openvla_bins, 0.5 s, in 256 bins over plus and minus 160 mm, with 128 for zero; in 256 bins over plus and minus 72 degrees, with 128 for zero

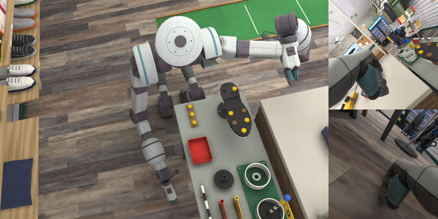R 63 641 2222, 10 51 86, 24 82 -52, 8, tips 24 36 132, 27 76 135, 9 54 91. L 568 -132 1389, 27 73 63, 3 -66 75, 13, tips 24 -35 133, 26 -82 135, 9 -54 93. Base. Camera 2255, -8 -48 -88

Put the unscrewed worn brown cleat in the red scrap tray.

128 125 122 128 128 128 8 128 128 129 128 127 128 128 128 123 128 128 128 128 128 128 28 128 128 128 128 128 128 128 128 128 128 128 128
